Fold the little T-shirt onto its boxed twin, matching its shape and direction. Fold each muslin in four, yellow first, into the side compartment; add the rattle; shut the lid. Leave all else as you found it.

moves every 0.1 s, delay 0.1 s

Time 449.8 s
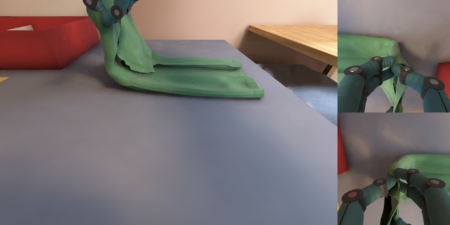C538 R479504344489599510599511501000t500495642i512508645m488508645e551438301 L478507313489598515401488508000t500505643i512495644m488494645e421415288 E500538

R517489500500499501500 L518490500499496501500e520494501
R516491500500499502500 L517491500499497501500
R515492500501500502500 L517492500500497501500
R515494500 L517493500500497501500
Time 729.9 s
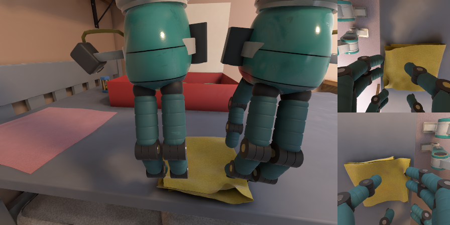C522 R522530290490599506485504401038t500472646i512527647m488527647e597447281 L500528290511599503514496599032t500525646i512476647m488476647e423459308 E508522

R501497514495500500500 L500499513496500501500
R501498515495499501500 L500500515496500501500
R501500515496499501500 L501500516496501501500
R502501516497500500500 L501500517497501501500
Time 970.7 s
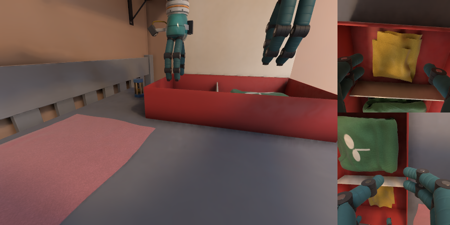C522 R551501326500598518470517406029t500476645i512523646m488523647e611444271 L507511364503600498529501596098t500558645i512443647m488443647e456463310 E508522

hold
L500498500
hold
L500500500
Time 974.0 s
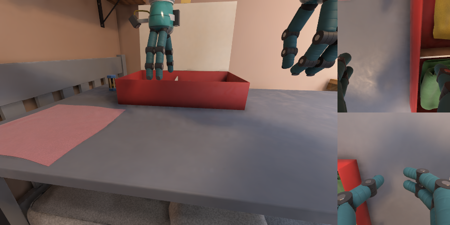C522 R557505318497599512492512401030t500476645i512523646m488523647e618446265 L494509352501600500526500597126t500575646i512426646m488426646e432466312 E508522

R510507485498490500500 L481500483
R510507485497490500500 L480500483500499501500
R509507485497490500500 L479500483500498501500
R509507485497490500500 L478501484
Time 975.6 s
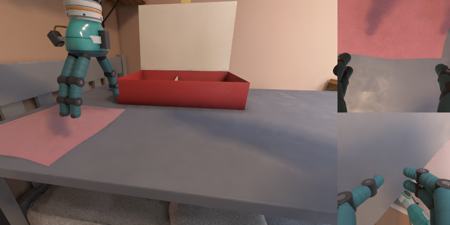C522 R569517293499600502549502413030t500476645i512523646m488523647e629448249 L458524330495600502522500597126t500575645i512426646m488426646e394472297 E508522

R502505490499492499500 L492518496
R502505491499493499500 L493518497
R501505492499494500500 L494517498
R500503495 L496511499
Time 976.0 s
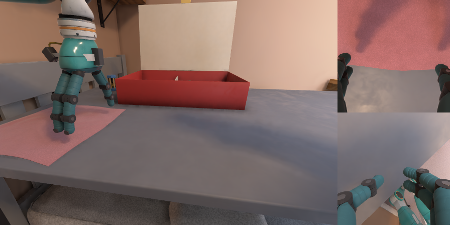C522 R569519289500600500558500419030t500476645i512523646m488523647e630449247 L455532328495600501522500597126t500575645i512426646m488426646e391474294 E508522

R500501498500499500500
hold
hold
L500501500
L501504500
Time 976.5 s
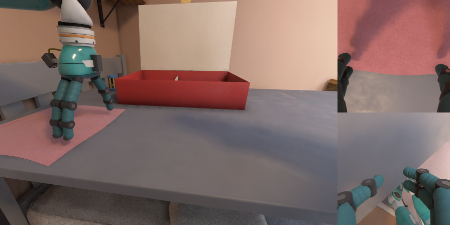C522 R569520289500600500559500419030t500476645i512523646m488523647e630449247 L454533328495600501522500597126t500575645i512426646m488426646e391475294 E508522

L501508500
L500507501
L500504501500499501500
L500502500
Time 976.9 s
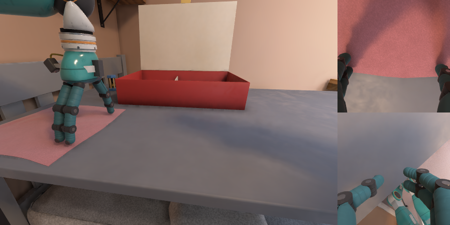C522 R569520289500600500559500419030t500476645i512523646m488523647e630449247 L455535329495600501522500598126t500575645i512426646m488426646e391476294 E508522

L500502500500500500500
L500502500
L500502500
L500502500
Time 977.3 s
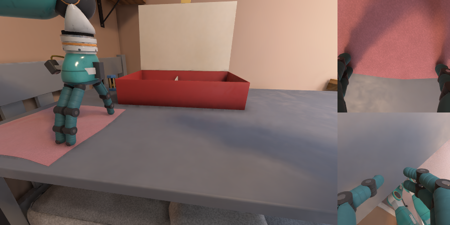C522 R569520289500600500559500419030t500476645i512523646m488523647e630449247 L455536329495600501522500598126t500575645i512426646m488426646e391476294 E508522

L500502500
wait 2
L502502499
L507502499
L512502498m500501501
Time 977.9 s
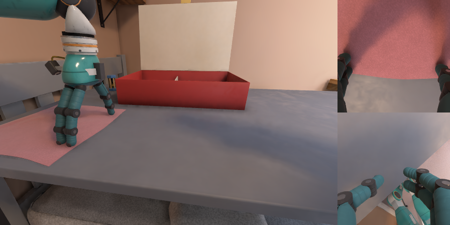C522 R569520289500600500559500419030t500476645i512523646m488523647e630449247 L456536329495600501522500598126t500576645i512426646m488425646e392477295 E508522

L515502498t500499501
L516502497
L517502497
L518503497499499499500
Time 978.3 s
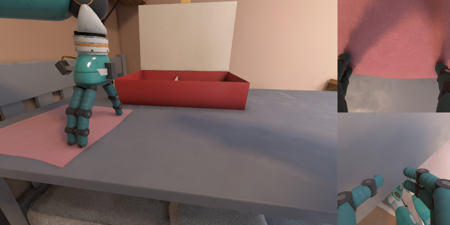C522 R569520289500600500559500419030t500476645i512523646m488523647e630449247 L462536328495600501522500598126t500575646i512426646m488425647e397479298 E508522

L520503497t500499500
L522503496
L523503496
L524502496
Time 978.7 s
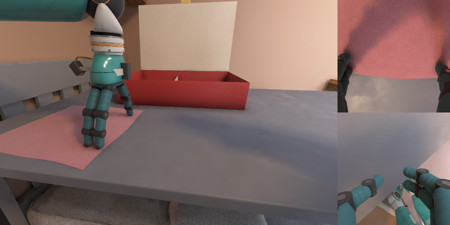C522 R569520289500600500559500419030t500476645i512523646m488523647e630449247 L471536327495600501521500598126t500576645i512426646m488425647e403481302 E508522

L525502496500499500500
L525503496m500502500
L526503496
L526503496499500499500t500498501m500502501
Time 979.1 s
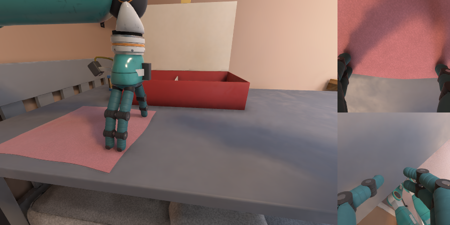C522 R569520289500600500559500419030t500476645i512523646m488523647e630449247 L481536325495600501520500598126t500576645i512426646m488426646e412482305 E508522

L527502496m500502501
L527503496500499499500
L527503496
L527502496m500502501
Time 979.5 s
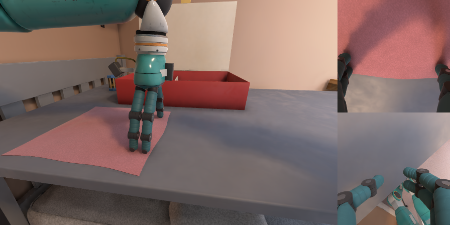C522 R569520289500600500559500419030t500476645i512523646m488523647e630449247 L494536324497600501519500598126t500575646i512426646m488426646e422484308 E508522

L527503496
L526503496499499500500
L526502495
L525502495
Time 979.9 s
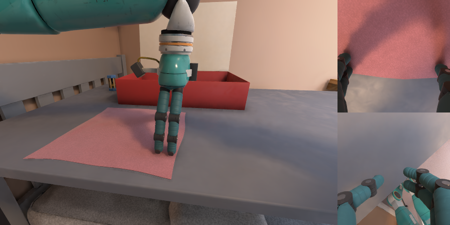C522 R569520289500600500559500419030t500476645i512523646m488523647e630449247 L504536322497600501518500598126t500575646i512426646m488426647e432485310 E508522

L524503496500500499500m500502501
L523503497
L521502497
L521502497499499500500
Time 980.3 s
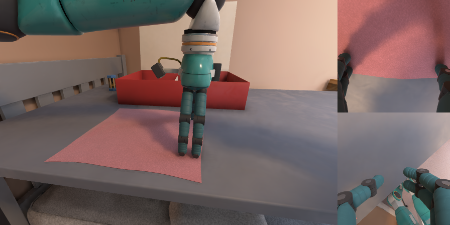C522 R569520289500600500559500419030t500476645i512523646m488523647e630449247 L513536321498600501518500598126t500575646i512426646m488426647e441485310 E508522

L520502497
L518502497
L516503497500500499500
L515502497
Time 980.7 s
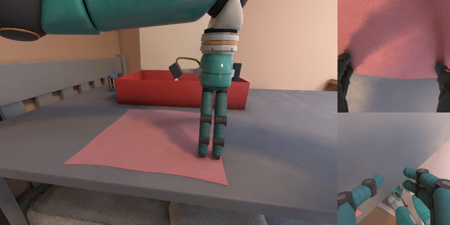C522 R569520289500600500559500419030t500476645i512523646m488523647e630449247 L521536320498600500517500599126t500575646i512426646m488426647e448485310 E508522

L513502498
L510502499t500499500
L505502499m500502500
Lt500499500
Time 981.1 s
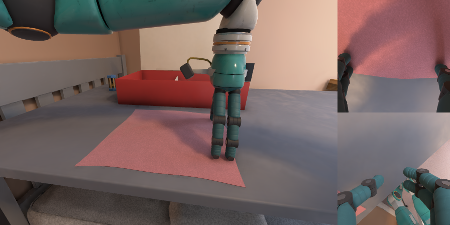C522 R569520289500600500559500419030t500476645i512523646m488523647e630449247 L525536319498600500517500599126t500575645i512426646m488427647e452484309 E508522

Lm500501500
hold
R497500500500498500500 L500499500
R493500499500495500500 L500492500
R489500499500492500500 L500488500500501500500
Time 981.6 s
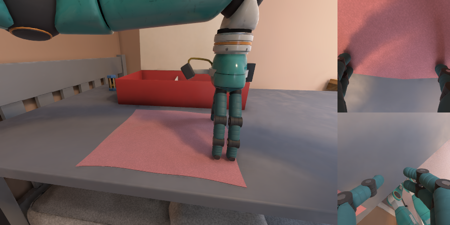C522 R569520289500600500561500420030t500476645i512523646m488523647e630449248 L525536319498600500517500599126t500574645i512426646m488427647e452484309 E508522

R486500499500492500500 L500488500500503500500t500501500m500499500
R484500499500492500500 L499490501500505500500t500491500i500509500m500508500
R483500499500493500500 L498490503500508500500t500488500i500512500m500512500
R482501499500493500500 L496491505499509499500t500489500i500512500
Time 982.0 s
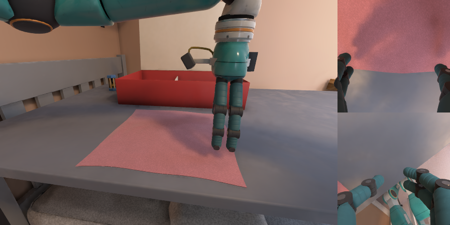C522 R562520288500600500570500428030t500476645i512523646m488523647e627450254 L525531320498600501523500597121t500570646i512431647m488431647e452481310 E508522

R480502499500492500500 L494492508499510499500t500492499i500511499m500510499
R478502499500492500500 L492492509500510500500t500494500i500511500m500511500
R477502500500492500500 L492492510500511500500t500494500i500512500m500511500
R477503500500492500500e483500522 L491494511500511499500t500494500i500513500m500512500
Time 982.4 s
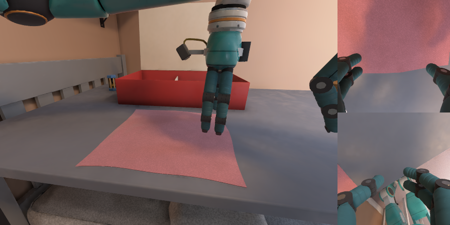C522 R553520288500600500577500437030t500476645i512523646m488523647e622452263 L522527323499600500537500593096t500559646i512446646m488445647e449478311 E508522

R476503500500492500500 L490495512500511499500t500493500i500512500m500511500
R476503501500492500500 L490496512500512500500t500492500i500512500m500511500
R477503502500491500500 L491496512500512500500t500492500i500512500m500512500
R478503502500492501500 L492498511500512500500t500491500i500512500m500512500
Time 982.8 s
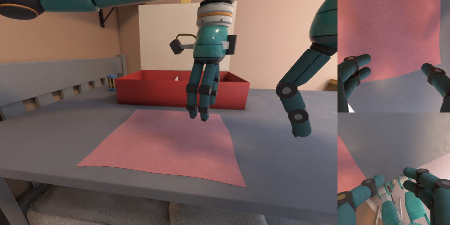C522 R542522288500600500586500448030t500476645i512523646m488523647e614453272 L517525328500600500555500584071t500549646i512462647m488460647e446477311 E508522

R479502502500493501500 L493499510500512499500t500491500i500512500m500512500
R479503503500494500500 L493500509500512500500t500491500i500512500m500512500
R479503504500496500500 L493501509500512500500t500489500i500505500m500505500
R479503503500496500500 L493501509500513500500t500488500i500505500m500506500
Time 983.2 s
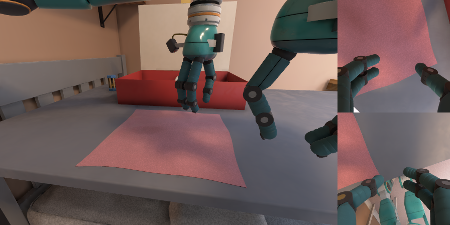C522 R533523290500600500590500456030t500476645i512523646m488523647e606455279 L514524333500600500569500572047t500538646i512475647m488473647e443476311 E508522

R480503503500496500500 L493501509500513500500t500488500
R480504503500496500500 L494500509500512500500t500498499m500503499
R480504503500496500500 L494500509500512500500t500491498i500508498m500509498
R480503503500496501500 L493501509500513500500t500497500i500501500m500501500
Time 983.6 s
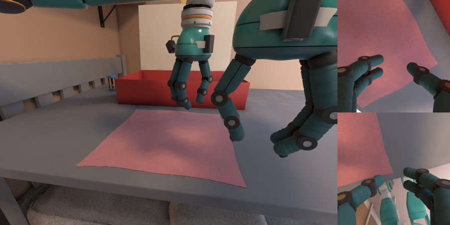C522 R524524291501600500592499462030t500476645i512523646m488523647e598457285 L512525336500600499581500558034t500529645i512478646m488478646e442475312 E508522

R481503504500496501500e483500509 L493502509500513500500t500490498i500506499m500506499
R481504503500496500500 L494502508500512500500t500499501i500497501m500497501
R481504503500496500500 L495501508500512500500
R482504503500496500500 L495502508500513500500t500502501
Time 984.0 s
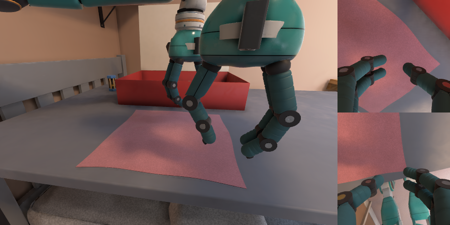C522 R517525291500600500594500467030t500476645i512523646m488523647e589457289 L509525339500600499590501544026t500523645i512480646m488480646e441474311 E508522

R483503504500496500500 L495502508501512499500
R484504503500496500500 L495502507501512499500
R484504503500496501500 L495503507500512500500
R484504503500497501500 L496503508500511500500
